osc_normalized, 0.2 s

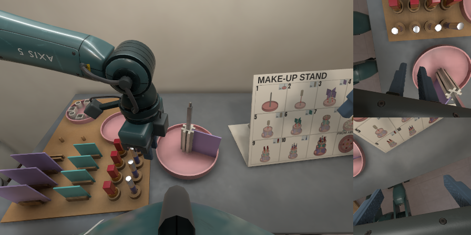R 302 -351 319, -1 -1 -100, -16 -99 1, 110. L 323 62 180, 1 -1 -100, 98 -21 1, 21. Base. Camera 111 0 498, 71 0 -70, 0 -100 0

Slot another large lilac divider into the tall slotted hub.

[0.000, 0.000, 0.000, 0.000, 0.000, 0.000, -1.00, -0.013, 0.300, -0.017, 0.003, 0.003, 0.070, 0.61, 0.000, 0.000, 0.000]
